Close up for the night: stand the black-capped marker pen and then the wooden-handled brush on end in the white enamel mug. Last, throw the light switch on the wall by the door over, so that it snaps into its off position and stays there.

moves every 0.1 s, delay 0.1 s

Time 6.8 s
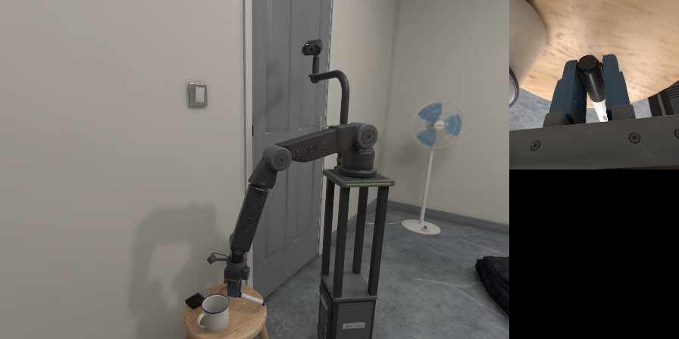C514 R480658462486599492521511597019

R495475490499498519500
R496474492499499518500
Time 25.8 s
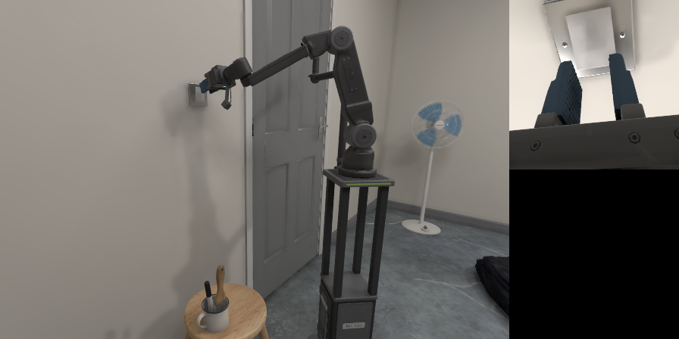C514 R450483522427531561436500423020

R491511507
R493506505
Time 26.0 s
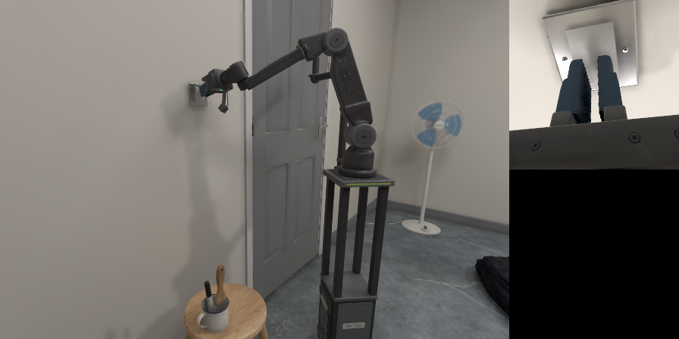C514 R448486524427531561436500423002

R495502504
hold
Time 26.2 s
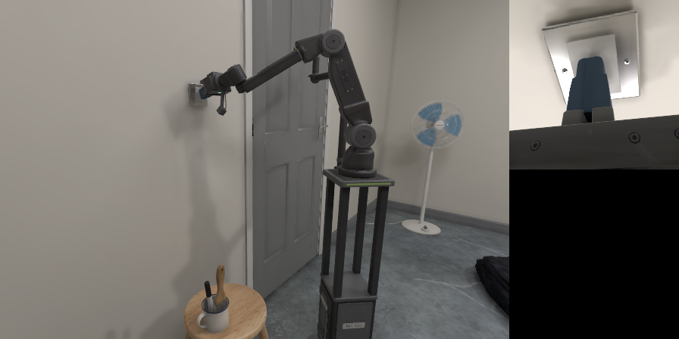C514 R447487525427531561436500423000

R498500502
hold
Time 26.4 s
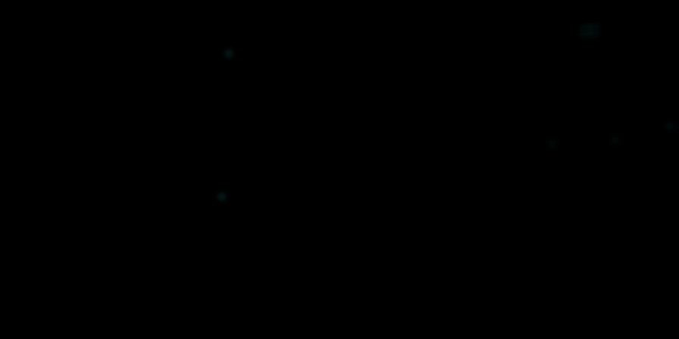C514 R446487526427531561436500423000

R499500501
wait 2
R505499496500500500540
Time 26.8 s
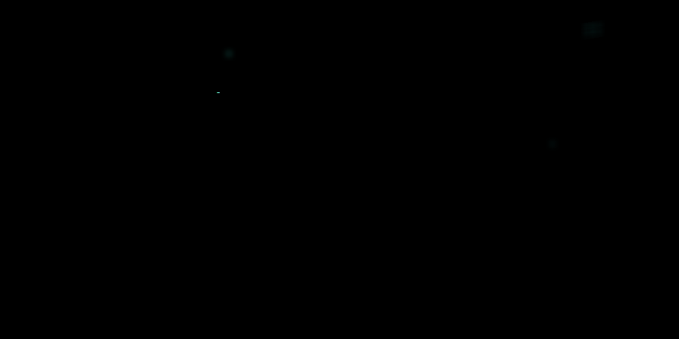C514 R446487526427531561436500423000

R511499489500500500540
R517499482500500499540
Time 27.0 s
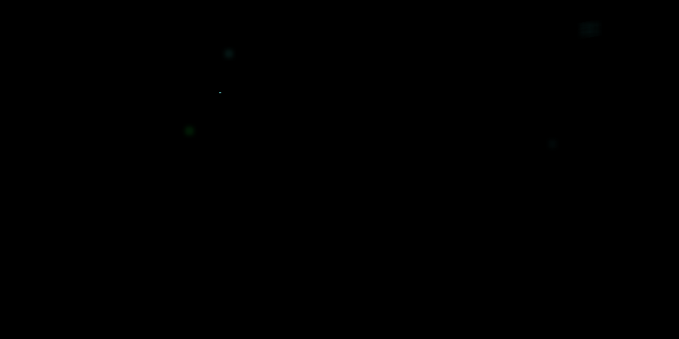C514 R449486523427531561436500423000

R521499478500500499540
R525499475500500500540
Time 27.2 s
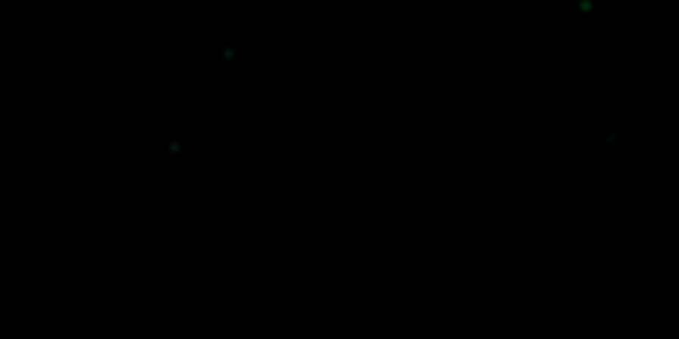C514 R453486519427531561436500423000

R529499473500500500540
R531500474500500500540
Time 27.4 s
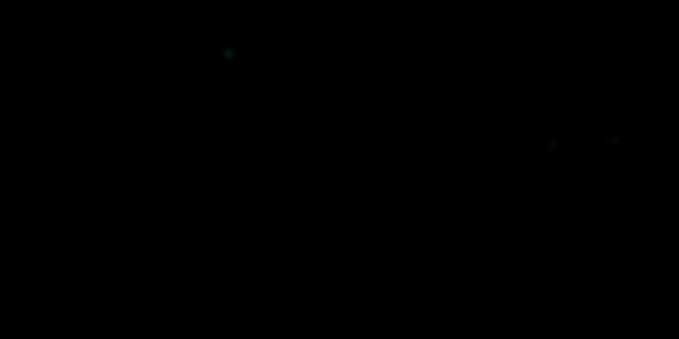C514 R459486513427531561436500423000

R531501476500500500540
R526501482500500500540
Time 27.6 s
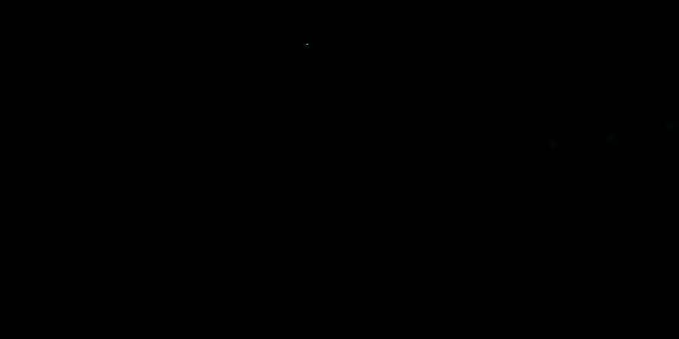C514 R466486508427531561436500423018

R519501488500500500540
R510501494500501500540
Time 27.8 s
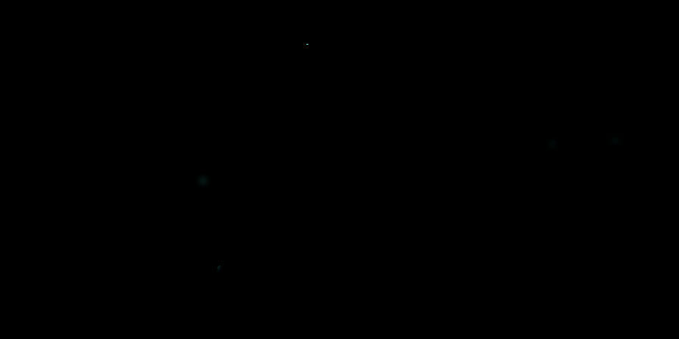C514 R471486506427530561436500423036

R503500498499500499540
R500500500499500499540
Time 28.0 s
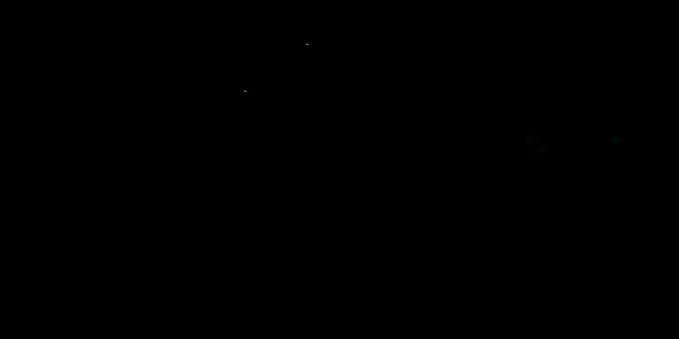C514 R471486505427531561436500423054

R500500500500500500540
hold
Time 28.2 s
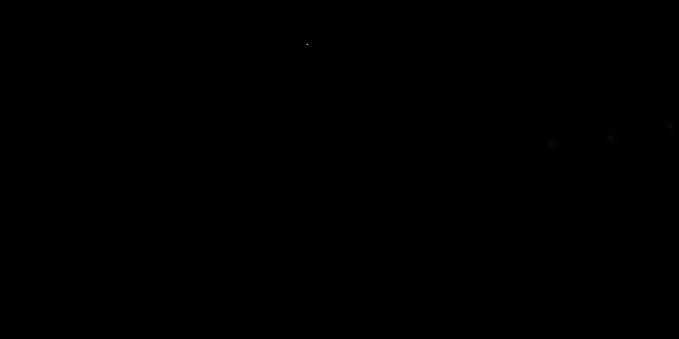C514 R471486505427531561436500423072

hold
hold
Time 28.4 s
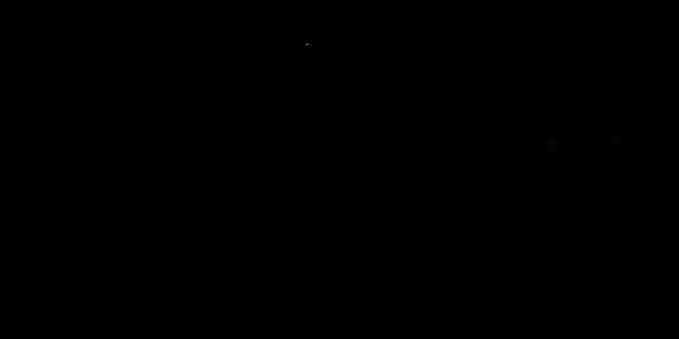C514 R471486505427531561436500423090

hold
hold
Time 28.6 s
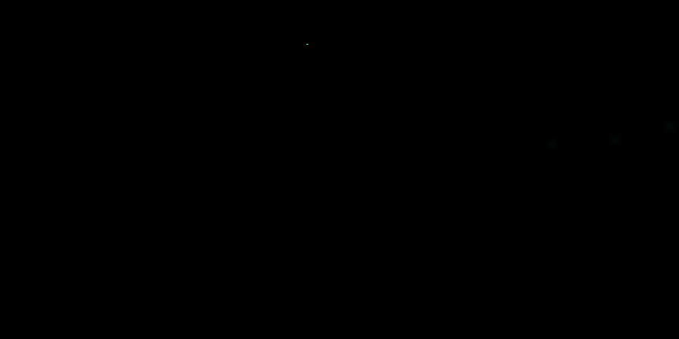C514 R471486505427531561436500423094

hold
hold
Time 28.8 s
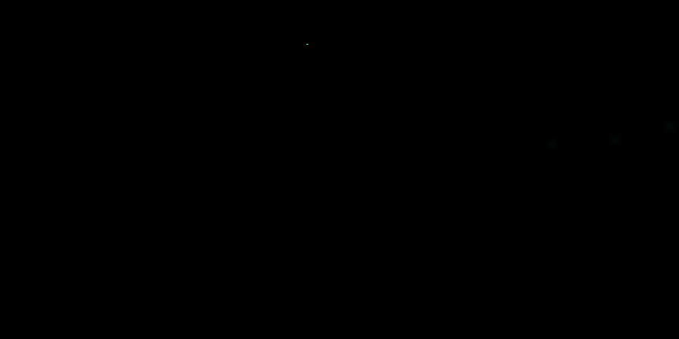C514 R471486505427531561436500423094

hold
hold
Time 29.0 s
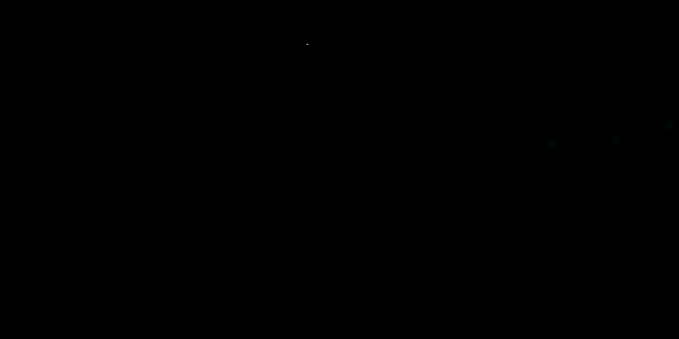C514 R471486505427531561436500423094

hold
hold
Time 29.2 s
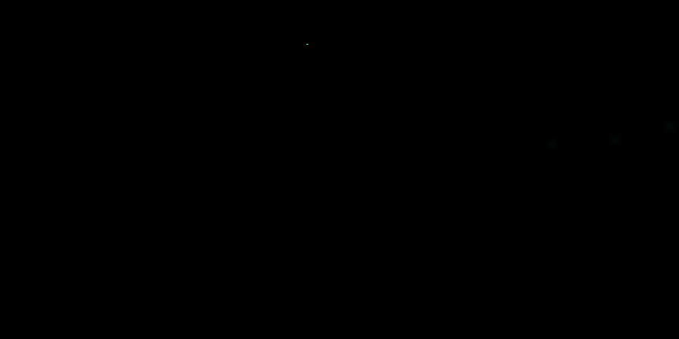C514 R471486505427531561436500423094

done
